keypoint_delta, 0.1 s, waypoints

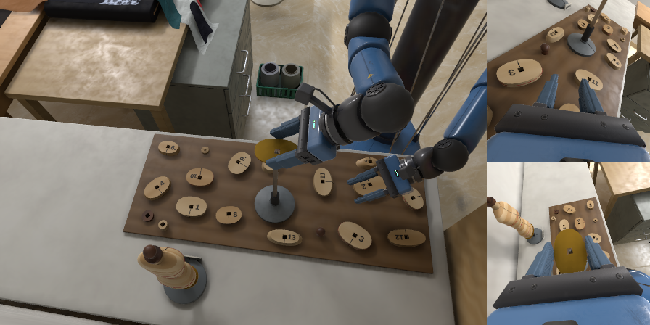R 28 582 347, -73 67 12, 16 0 99, 59. L 237 825 357, -84 52 -14, -26 -15 95, 41. Base. Camera 891, -6 88 48, 100 6 0

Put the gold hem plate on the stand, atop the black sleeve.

R500519500502500510499500490 L500500500 B500500500
